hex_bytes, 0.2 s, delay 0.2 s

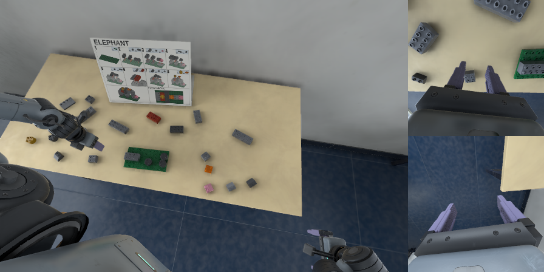R 366 724 -119, 0 100 0, 7 0 100, 94. L -476 801 266, 0 100 -1, 94 0 -33, 46. Base. Camera 861, 0 93 36, 100 0 0

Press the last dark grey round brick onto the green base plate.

8008008008008008000007A35798028117EE885819800800800
